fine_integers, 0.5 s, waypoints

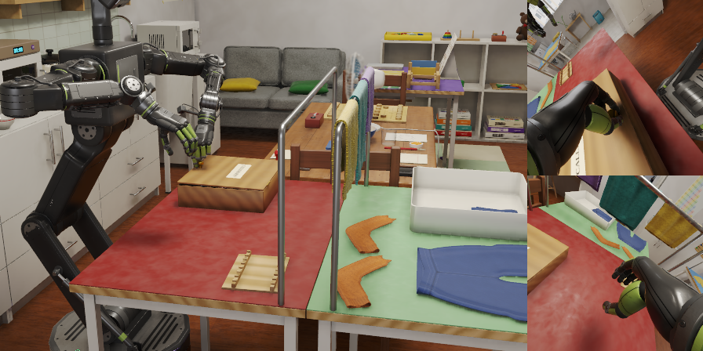R 380 -281 1033, 13 14 -98, 99 1 13, 50, tips 15 14 124, 21 79 125, 4 79 125, -12 80 122, -27 82 109. L 298 88 882, 0 1 -100, 1 100 1, 1, tips 16 -35 124, 16 -58 125, 7 -45 66, -10 -42 59, -21 -40 53. Base. Camera 1033 -1983 1527, -22 93 -30, 97 23 -1
37966,-28077,103311,-21921,-22275,-2961,5021,1535,1400,12425,2109,7921,12507,365,7922,12540,-1249,7976,12160,-2725,8181,10926,29806,8822,88238,-83,-31369,-137,61,1576,-3549,12369,1616,-5761,12519,665,-4460,6580,-980,-4234,5858,-2145,-4045,5285,0,0,0

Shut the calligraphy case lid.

37975,-28082,103302,-21916,-22268,-2950,5050,1549,1377,12425,2106,7939,12508,369,7929,12537,-1246,7993,12163,-2730,8196,10924,30155,8793,87206,-55,-31414,-133,236,1500,-3388,12370,1611,-5854,12513,669,-4368,7054,-977,-4110,6176,-2153,-3944,5601,-1,-1,-1
